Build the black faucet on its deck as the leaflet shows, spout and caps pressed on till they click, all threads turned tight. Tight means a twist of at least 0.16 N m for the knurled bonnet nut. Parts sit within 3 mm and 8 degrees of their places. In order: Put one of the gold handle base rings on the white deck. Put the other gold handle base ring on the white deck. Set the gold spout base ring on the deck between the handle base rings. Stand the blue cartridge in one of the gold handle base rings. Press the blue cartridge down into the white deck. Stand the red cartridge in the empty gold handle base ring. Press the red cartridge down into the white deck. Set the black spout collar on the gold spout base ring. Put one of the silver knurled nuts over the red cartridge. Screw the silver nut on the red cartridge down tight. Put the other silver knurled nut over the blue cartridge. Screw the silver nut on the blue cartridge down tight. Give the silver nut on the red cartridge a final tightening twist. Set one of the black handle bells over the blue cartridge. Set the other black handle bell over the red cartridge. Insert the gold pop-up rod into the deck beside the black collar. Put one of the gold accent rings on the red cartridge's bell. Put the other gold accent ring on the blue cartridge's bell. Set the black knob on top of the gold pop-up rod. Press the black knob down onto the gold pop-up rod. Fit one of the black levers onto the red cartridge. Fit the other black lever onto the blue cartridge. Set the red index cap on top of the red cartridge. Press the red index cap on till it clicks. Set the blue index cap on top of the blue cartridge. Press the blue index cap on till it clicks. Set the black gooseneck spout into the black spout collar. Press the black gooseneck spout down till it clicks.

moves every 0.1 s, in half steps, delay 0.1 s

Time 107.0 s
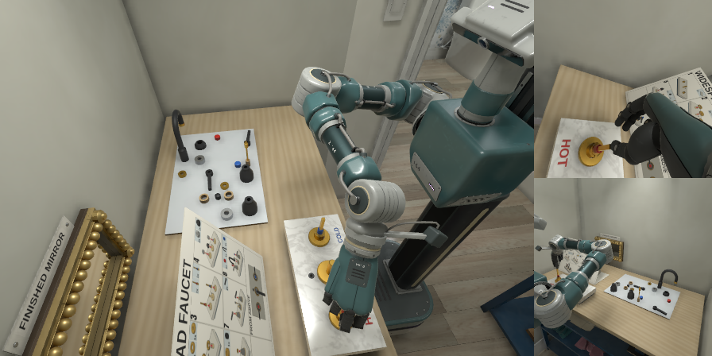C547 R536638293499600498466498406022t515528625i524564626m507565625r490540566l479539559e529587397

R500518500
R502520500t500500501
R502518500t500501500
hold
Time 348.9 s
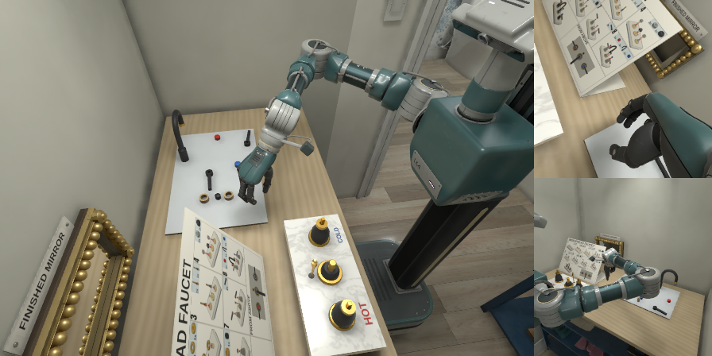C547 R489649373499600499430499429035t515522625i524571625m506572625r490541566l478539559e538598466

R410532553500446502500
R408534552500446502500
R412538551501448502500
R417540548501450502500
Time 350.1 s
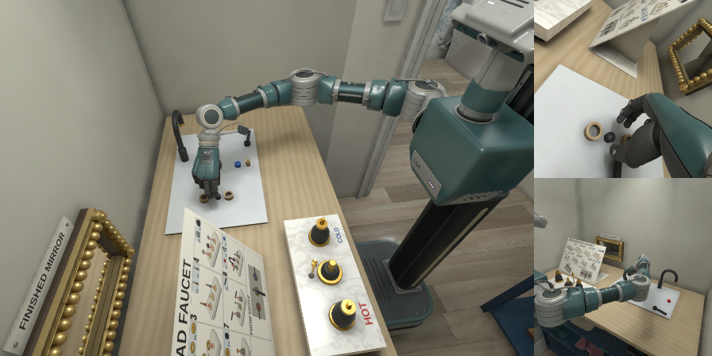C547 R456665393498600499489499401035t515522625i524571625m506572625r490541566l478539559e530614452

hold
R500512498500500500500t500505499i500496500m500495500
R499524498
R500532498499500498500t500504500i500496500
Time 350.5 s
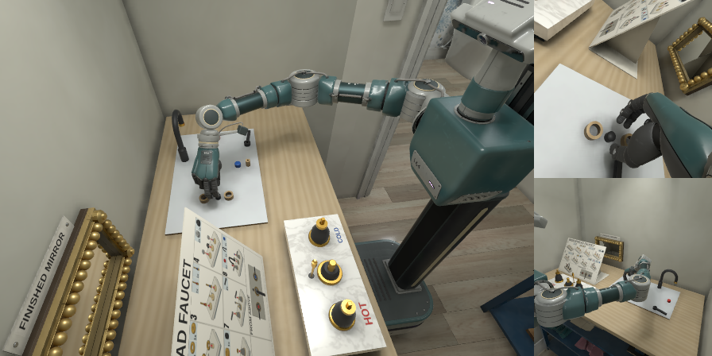C547 R456666393498600499489499401030t515524624i524569625m506569625r490541566l478539559e530615452

R502530499t501512497i499496499m500496498r500500499l501500499
R502526499500500500500t500501500i500499500m501500500r500499500l501500500
R502520499m500501500
Rr500500501
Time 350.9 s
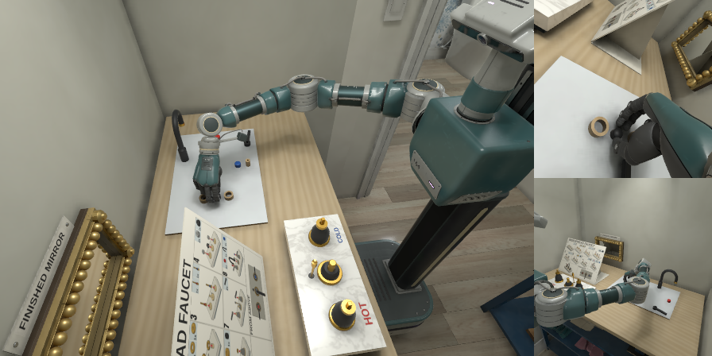C547 R456673393499600499489498401020t515531623i523566625m506566625r490540566l479539559e529618451

R502502499
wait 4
R504498499
hold
hold
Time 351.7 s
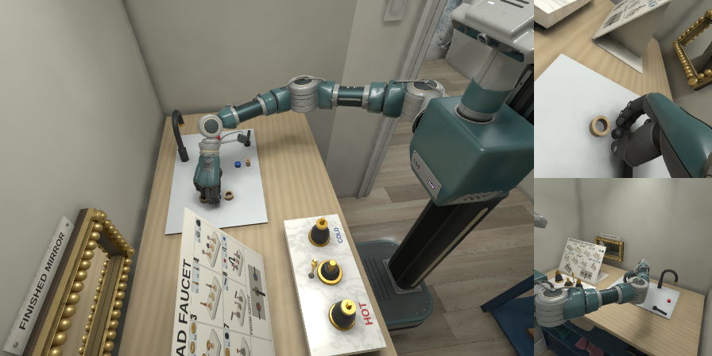C547 R456673393499600499489498401024t515527624i524566625m506567625r490540566l479539559e529619450

hold
Rt500505500i500496500m500496500
hold
Ri500496500m500496500
Rt500504500i500496500m500496500
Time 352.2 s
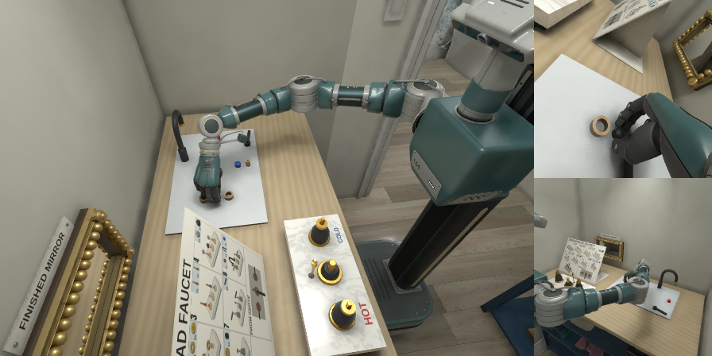C547 R456673393499600499489499401017t515531624i524563625m506564625r490540566l479539559e530619451

Ri500496500m500496500
Rt500499500i500501500m500496500
R502498499m500496500
Rm500496500
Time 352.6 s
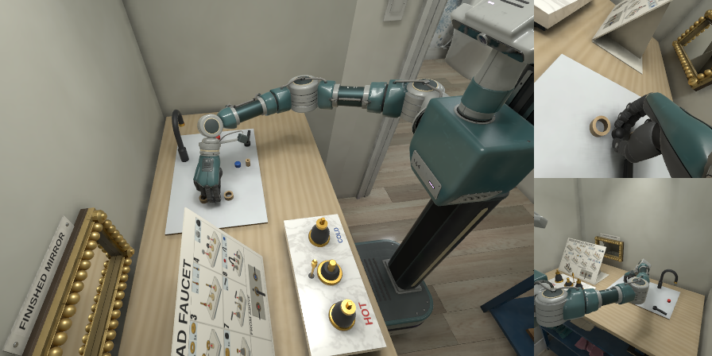C547 R456673393499600499489498401014t515532625i524562625m506559625r490540566l479539559e530619451

Rt501504499i500498499m500500499r500500499
Rt501506499i500497500r500500497l500500498
hold
Rt500504499m500499500r500500497l500500497
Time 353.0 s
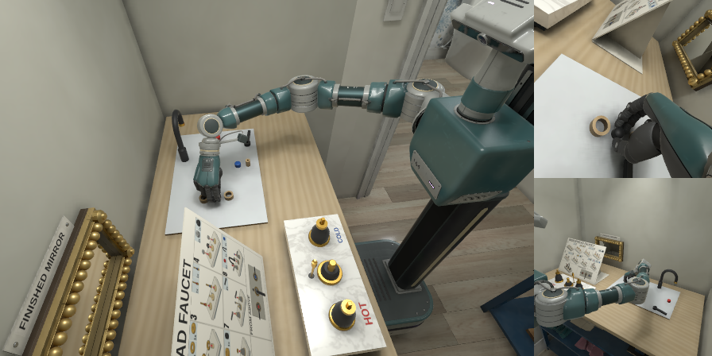C547 R456673393499600499489498401013t515533624i524562625m506559624r491540564l479539558e530619451

Ri499497499m500498500r499500497
Rl500501498
Rr500501498
R504490499
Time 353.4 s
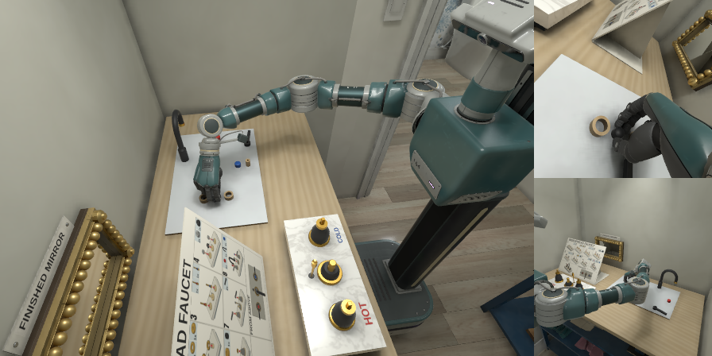C547 R456673393499600499489498401012t515533624i524562625m506559625r490540561l479540556e530619451

R504474499
R510458492
R522450476
R541450456
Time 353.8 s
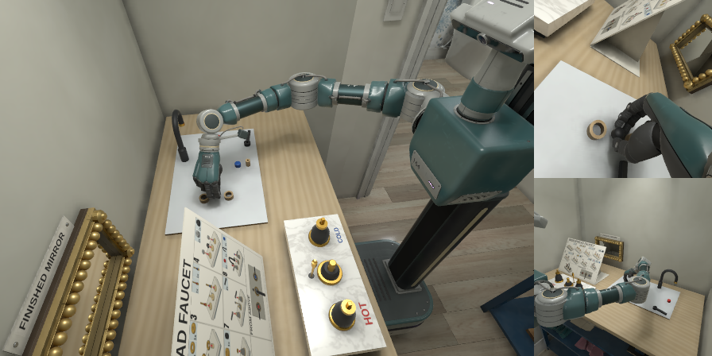C547 R457668392499600498489498401012t515533624i523562625m506558625r490541561l479540555e530617452

R557450440t500504499i500497499l500500499
R568450428
R574454421
R575456419e498474501
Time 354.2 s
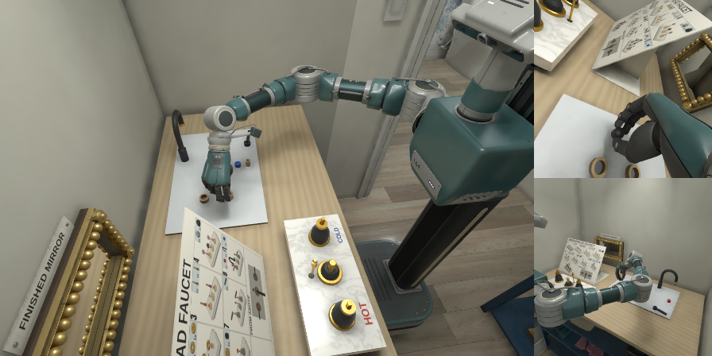C547 R468658379499600499489498401012t515533624i524561625m506558625r490541560l478540554e531613455

R576460419r499501499e494470490
R574460421t501505499
R576462421
R576462419500500500500i499497499
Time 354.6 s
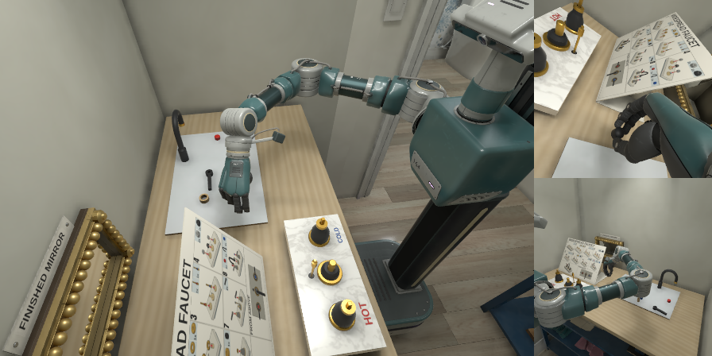C547 R483649363499600498489498401012t515533624i524561625m506558625r490542560l478540554e530607454

R576462419e489466467
R575462419
R575464419
R575464417
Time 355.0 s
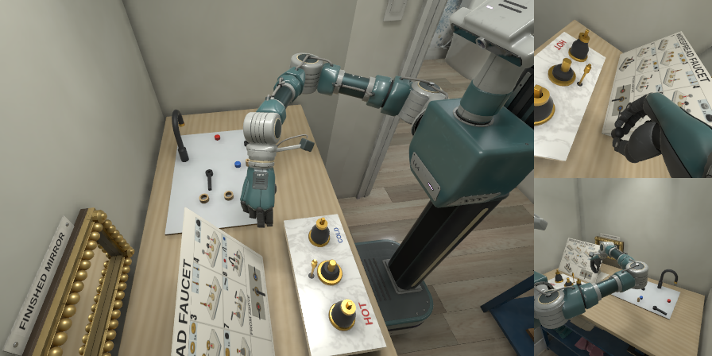C547 R498642347499600499489498401012t515533624i524561625m506558625r490542560l478540554e528600448

R576466419e490462444
R576470419
R574476421
R563488433
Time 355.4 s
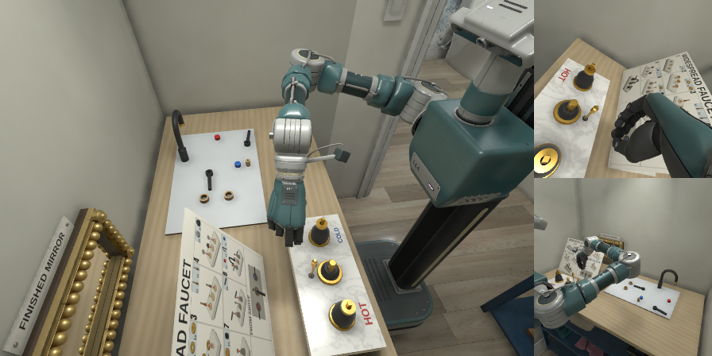C547 R514635330499600498489498401012t515533624i524561625m506558625r490542560l478540554e527593437

R544502453
R527508473
hold
R505502497
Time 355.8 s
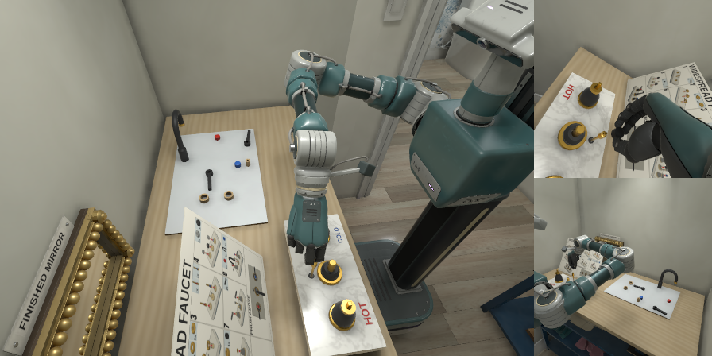C547 R521635321499600498489498401012t515533624i524561625m506558625r490542560l478540554e526590428

hold
hold
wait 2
R500500498
hold
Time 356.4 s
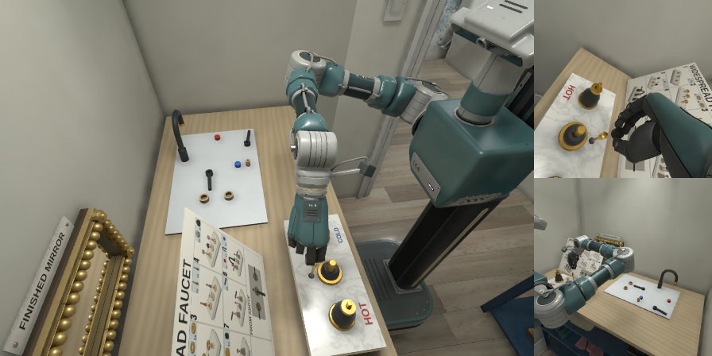C547 R521636322499600498489498401012t515533624i524561625m506558625r490542560l478540554e526590428

hold
hold
R509512496
R515524495498500500500e499506498
R514530495e498508500
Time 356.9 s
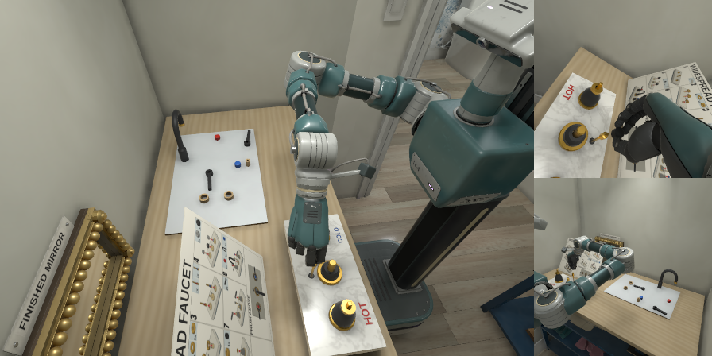C547 R522637321499600498489498401012t515533624i524561625m506558625r490542560l478540554e526590428

R507526497
R504522499
R502516499
R502508499
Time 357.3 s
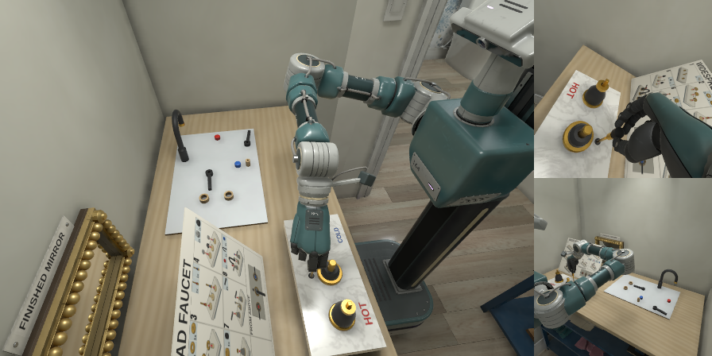C547 R523642321500600497489497401012t515533624i524561625m506558625r490542560l478540554e525592428

hold
hold
Rt500503499m500499500
Rt500501500i500499500m500499500
Rt500499500i500501500m500501500
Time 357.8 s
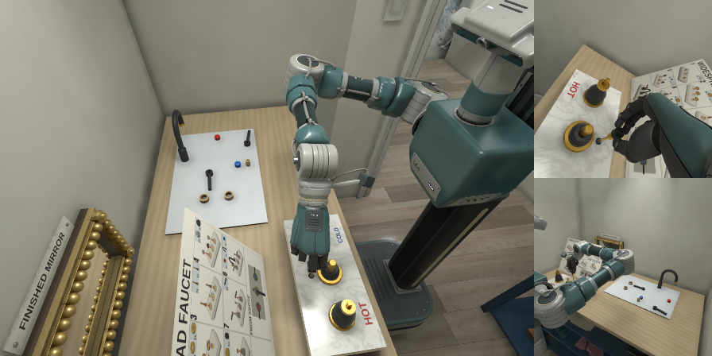C547 R523643321500600497489497401012t515533624i524561625m506559625r490542560l478540554e525593428

Rt500499500i500502500m500502500
Rt500498500i500502500m500503500
Rt500497500i500503500m500503500
Ri500502500m500504500r500499502l500500501
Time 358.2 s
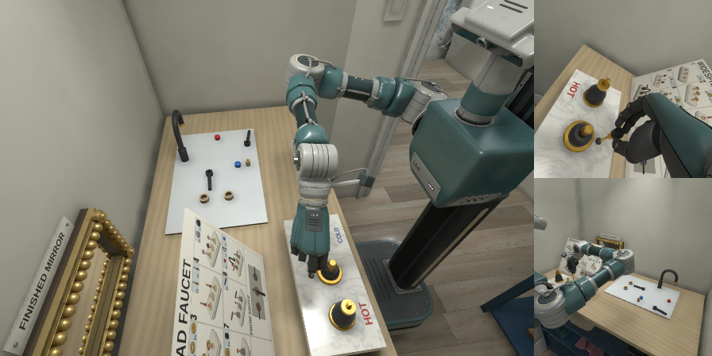C547 R523643321500600497489497401015t514531624i524563625m506560625r490542560l478540554e525593428

Ri500501500r500498503l501499503
R502498499r500498503l501498503
R503484497501500502500m500501500r500499503l501499503
R503472497
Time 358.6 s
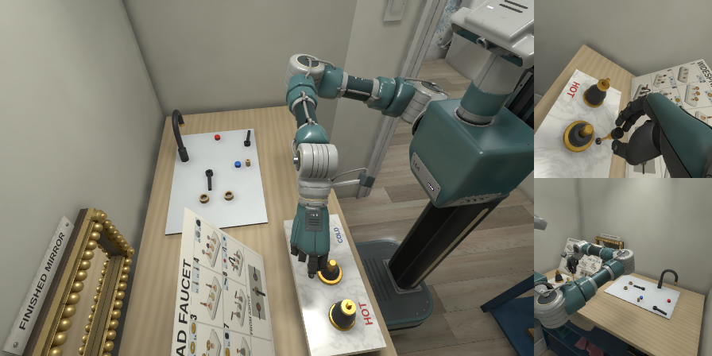C547 R523643321500600497489497401021t514529624i524565625m506564625r490540562l479539557e525593428

R503474497r500500502l500500502
Rr500500502
hold
hold
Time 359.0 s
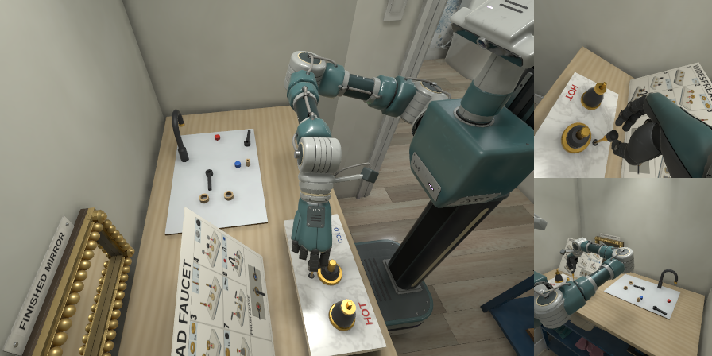C547 R523639321499600498489498401021t514529624i524565625m506565625r490540565l478539559e525591427

Rt501505500i500495500m500495500
hold
Ri500495500m500495500
Rt500504500i500495500m500495500
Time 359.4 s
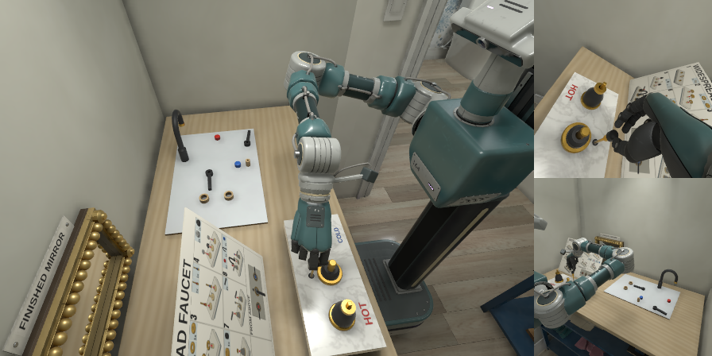C547 R523639321499600498489498401013t515533624i524561625m506560625r490540566l478539559e525591427

Rt500501500i500499500m501500500
Rt501514495i499493497m500494497r500501499l501500499
Rt500501500i500498500m500499500r500501500l501500500
Rt501509497i499495499m499495498
